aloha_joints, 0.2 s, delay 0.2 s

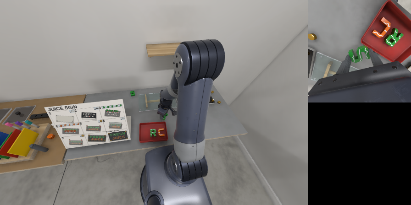R joints -3 32 114 0 34 -42, 394 17 90, 1 0 -100, -71 70 -1, 55. Torso joints 590. Base. Head -8 52. Camera 15 143 749, 61 -9 -79, -14 -99 0
[-0.051, 0.566, 1.984, -0.004, 0.586, -0.738, 0.50, 0.590, 0.000, 0.000, 0.000, -0.139, 0.909]

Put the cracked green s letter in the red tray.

[-0.207, 0.529, 2.057, 0.003, 0.553, -0.867, 0.45, 0.590, 0.000, 0.000, 0.000, -0.138, 0.909]
